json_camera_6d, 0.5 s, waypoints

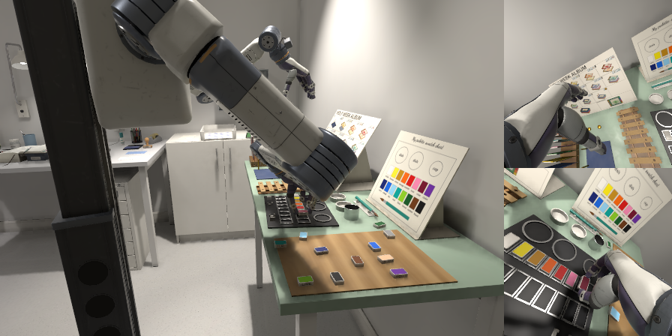R 151 124 871, 3 96 28, 100 -3 -1, 14, tips 15 27 124, 15 67 125, 6 45 63, -10 42 56, -22 42 51. L 170 -262 1076, 3 96 28, -94 12 -32, 96, tips 15 12 123, 21 -106 124, 4 -106 125, -13 -107 122, -28 -104 102. Base. Camera 398, -3 -96 -28
{"right": {"position": [0.151, 0.124, 0.871], "rotation": [-0.003, -0.276, 0.961, 1.000, -0.031, -0.005], "gripper": 0.014, "thumb": [0.015, 0.027, 0.124], "index": [0.015, 0.067, 0.125], "middle": [0.006, 0.045, 0.063], "ring": [-0.010, 0.042, 0.056], "little": [-0.022, 0.042, 0.051]}, "left": {"position": [0.170, -0.262, 1.076], "rotation": [0.338, 0.250, -0.907, -0.941, 0.121, -0.317], "gripper": 0.096, "thumb": [0.015, 0.012, 0.123], "index": [0.021, -0.106, 0.124], "middle": [0.004, -0.106, 0.125], "ring": [-0.013, -0.107, 0.122], "little": [-0.028, -0.104, 0.102]}, "base": [0.000, 0.000, 0.000]}

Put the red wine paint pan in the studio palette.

{"right": {"position": [0.150, 0.134, 0.873], "rotation": [-0.012, -0.276, 0.961, 0.999, -0.033, 0.003], "gripper": 0.000, "thumb": [0.016, 0.036, 0.122], "index": [0.016, 0.059, 0.123], "middle": [0.006, 0.045, 0.063], "ring": [-0.010, 0.042, 0.056], "little": [-0.021, 0.041, 0.052]}, "left": {"position": [0.170, -0.262, 1.076], "rotation": [0.339, 0.250, -0.907, -0.940, 0.121, -0.318], "gripper": 0.096, "thumb": [0.015, 0.012, 0.123], "index": [0.021, -0.106, 0.124], "middle": [0.004, -0.106, 0.125], "ring": [-0.013, -0.107, 0.122], "little": [-0.028, -0.104, 0.102]}, "base": [0.000, 0.000, 0.000]}
